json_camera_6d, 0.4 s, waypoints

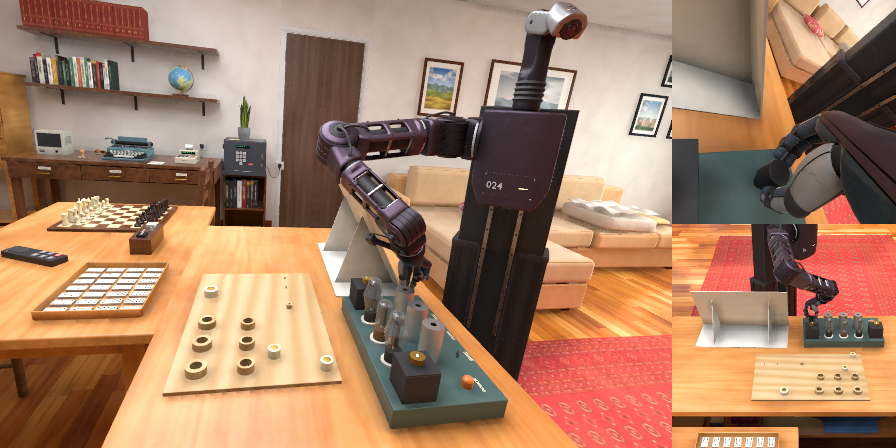R 168 154 873, -8 96 27, 53 -19 83, 28, tips 13 19 104, 20 60 105, 6 59 105, -8 33 55, -18 33 49. Base. Camera 1259, 8 -96 -28
{"arm": {"position": [0.168, 0.154, 0.873], "rotation": [-0.847, -0.208, 0.489, 0.526, -0.193, 0.828], "gripper": 0.028, "thumb": [0.013, 0.019, 0.104], "index": [0.020, 0.060, 0.105], "middle": [0.006, 0.059, 0.105], "ring": [-0.008, 0.033, 0.055], "little": [-0.018, 0.033, 0.049]}, "base": [0.000, 0.000, 0.000]}

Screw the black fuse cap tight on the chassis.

{"arm": {"position": [0.168, 0.154, 0.873], "rotation": [-0.977, -0.016, -0.214, -0.201, -0.286, 0.937], "gripper": 0.020, "thumb": [0.013, 0.023, 0.105], "index": [0.020, 0.056, 0.106], "middle": [0.006, 0.053, 0.105], "ring": [-0.009, 0.033, 0.055], "little": [-0.018, 0.033, 0.049]}, "base": [0.000, 0.000, 0.000]}
